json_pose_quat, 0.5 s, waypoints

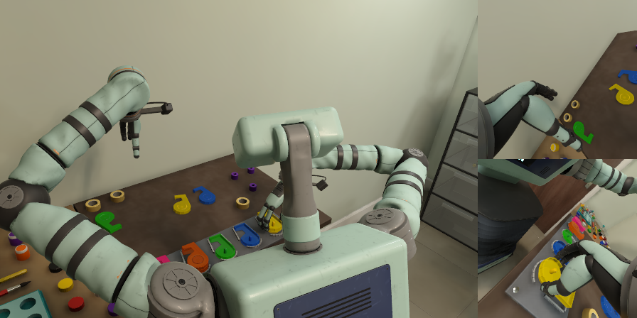R 421 -131 34, 0 0 -100, -21 98 0, 44, tips 13 12 105, 18 69 105, 3 68 105. L 576 203 253, 0 0 -100, -100 0 0, 81, tips 13 10 103, 18 -89 104, 3 -90 105. Base. Camera -262 341 689, 78 -40 -49, -43 -90 6
{"right": {"position": [0.421, -0.131, 0.034], "rotation": [0.001, 0.108, -0.994, 0.000], "gripper": 0.044, "thumb": [0.013, 0.012, 0.105], "index": [0.018, 0.069, 0.105], "middle": [0.003, 0.068, 0.105]}, "left": {"position": [0.576, 0.203, 0.253], "rotation": [0.000, 0.707, -0.707, -0.001], "gripper": 0.081, "thumb": [0.013, 0.010, 0.103], "index": [0.018, -0.089, 0.104], "middle": [0.003, -0.090, 0.105]}, "base": [0.000, 0.000, 0.000]}

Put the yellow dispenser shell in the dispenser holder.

{"right": {"position": [0.423, -0.133, 0.023], "rotation": [0.001, 0.123, -0.992, -0.001], "gripper": 0.029, "thumb": [0.014, 0.029, 0.102], "index": [0.016, 0.057, 0.104], "middle": [0.003, 0.061, 0.104]}}
